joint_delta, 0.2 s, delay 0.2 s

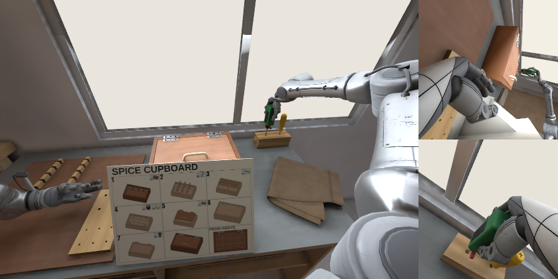R joints 89 86 -108 73 102 -34 23, 696 -677 188, 3 5 -100, 96 -28 2, 36, tips 15 27 133, 25 78 135, 7 79 135, -11 46 60. L joints 39 38 -18 72 124 -83 62, 647 158 136, -46 -83 32, -48 54 70, 24, tips 15 -30 134, 26 -70 135, 6 -70 136, -11 -44 71. Torso joints 678. Base. Head -26 35. Camera 135 -41 593, 73 -36 -58, -44 -90 0

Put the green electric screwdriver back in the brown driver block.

R479494496503490527514485t502529491i499484496m499486496r500499501 L499500500500500500499499t500500500r500500500 B500500500
